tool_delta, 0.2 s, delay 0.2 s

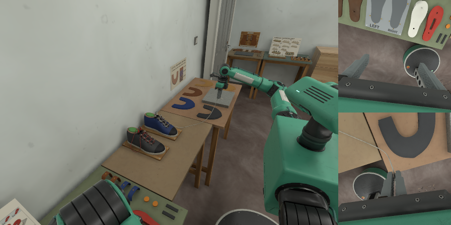R 362 608 1148, -5 100 -2, 59 5 80, 5. L -103 449 119, 0 100 0, 40 0 91, 110. Base. Camera 817, -1 54 84, 100 2 0

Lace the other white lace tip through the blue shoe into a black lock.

R565417524504504529495 L499500500500500500500 B500500500
